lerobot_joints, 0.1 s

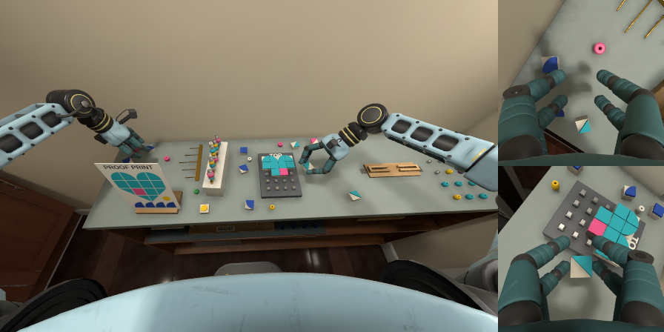R joints 72 67 -88 95 124 -69 -16, 439 -221 87, -15 63 -76, 87 45 20, 25, tips 19 -20 131, 19 21 131, -19 22 131, -19 -22 132. L joints 80 65 -88 81 -85 71 -128, 545 374 90, 15 -19 -97, -79 -61 0, 36, tips 19 26 131, 19 -26 131, -19 -26 131, -19 26 131. Torso joints 735. Base. Head -3 56. Camera 125 -4 572, 55 -3 -83, -5 -100 0
{"right_j1.pos": 71.8, "right_j2.pos": 67.1, "right_j3.pos": -87.8, "right_j4.pos": 94.8, "right_j5.pos": 123.7, "right_j6.pos": -69.4, "right_j7.pos": -15.9, "right_grip.pos": 22, "right_thumb_x.pos": 18.6, "right_thumb_y.pos": -20.3, "right_thumb_z.pos": 131.0, "right_index_x.pos": 18.6, "right_index_y.pos": 20.6, "right_index_z.pos": 131.0, "right_middle_x.pos": -18.6, "right_middle_y.pos": 21.9, "right_middle_z.pos": 131.3, "right_ring_x.pos": -18.6, "right_ring_y.pos": -21.9, "right_ring_z.pos": 131.5, "left_j1.pos": 79.5, "left_j2.pos": 64.7, "left_j3.pos": -87.7, "left_j4.pos": 80.5, "left_j5.pos": -84.5, "left_j6.pos": 70.5, "left_j7.pos": -128.3, "left_grip.pos": 32, "left_thumb_x.pos": 18.6, "left_thumb_y.pos": 26.0, "left_thumb_z.pos": 131.3, "left_index_x.pos": 18.6, "left_index_y.pos": -26.2, "left_index_z.pos": 131.1, "left_middle_x.pos": -18.6, "left_middle_y.pos": -25.6, "left_middle_z.pos": 131.0, "left_ring_x.pos": -18.6, "left_ring_y.pos": 26.2, "left_ring_z.pos": 130.8, "t1.pos": 734.6, "forward.pos": 0.0, "left.pos": 0.0, "turn_left.pos": 0.0, "pan.pos": -2.9, "tilt.pos": 56.2}

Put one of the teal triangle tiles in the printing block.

{"right_j1.pos": 73.2, "right_j2.pos": 72.7, "right_j3.pos": -90.8, "right_j4.pos": 110.3, "right_j5.pos": 115.7, "right_j6.pos": -49.9, "right_j7.pos": 10.3, "right_grip.pos": 23, "right_thumb_x.pos": 18.6, "right_thumb_y.pos": -20.7, "right_thumb_z.pos": 131.4, "right_index_x.pos": 18.6, "right_index_y.pos": 21.1, "right_index_z.pos": 131.6, "right_middle_x.pos": -18.6, "right_middle_y.pos": 20.6, "right_middle_z.pos": 131.1, "right_ring_x.pos": -18.6, "right_ring_y.pos": -20.4, "right_ring_z.pos": 131.2, "left_j1.pos": 79.6, "left_j2.pos": 64.7, "left_j3.pos": -87.7, "left_j4.pos": 80.5, "left_j5.pos": -84.6, "left_j6.pos": 70.5, "left_j7.pos": -128.3, "left_grip.pos": 32, "left_thumb_x.pos": 18.6, "left_thumb_y.pos": 25.7, "left_thumb_z.pos": 131.2, "left_index_x.pos": 18.6, "left_index_y.pos": -26.3, "left_index_z.pos": 131.0, "left_middle_x.pos": -18.6, "left_middle_y.pos": -25.4, "left_middle_z.pos": 130.6, "left_ring_x.pos": -18.6, "left_ring_y.pos": 25.3, "left_ring_z.pos": 130.2, "t1.pos": 734.4, "forward.pos": 0.0, "left.pos": -0.1, "turn_left.pos": 0.0, "pan.pos": -2.9, "tilt.pos": 56.2}
